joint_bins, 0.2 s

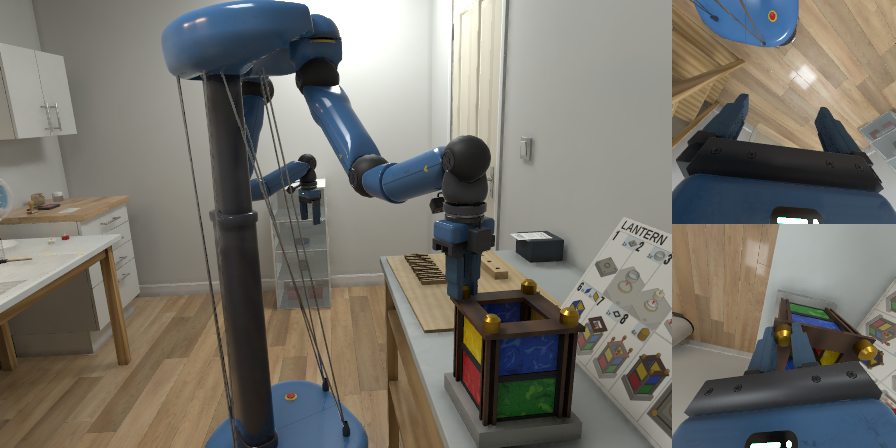R joints 96 45 63 0 -108 -3, 14 -807 207, 0 0 -100, 100 -6 0, 24. L joints 9 -25 134 0 -109 -9, 271 244 102, 0 0 -100, 0 100 0, 94. Torso joints 787. Base. Camera -539 -1325 512, 49 84 -24, 85 -52 -5

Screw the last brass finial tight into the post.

128 128 129 128 127 212 0 128 128 128 128 128 128 255 128 128 128 128
